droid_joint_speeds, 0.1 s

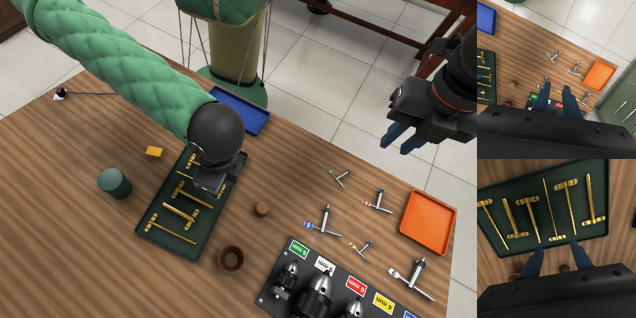R joints 99 -6 -98 70 101 -85 167, 774 328 68, 0 -1 -100, -100 4 0, 52. L joints 140 79 -126 104 102 -101 24, 643 612 226, 0 0 -100, 0 100 0, 24. Torso joints 499. Camera 958 429 604, -43 -14 -89, -37 93 3

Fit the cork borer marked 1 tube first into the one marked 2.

[-0.03, 0.00, -0.01, 0.00, 0.03, 0.05, 0.04, 0.53, 0.01, 0.00, 0.00, 0.00, 0.00, -0.01, 0.00, 0.78, -0.005]
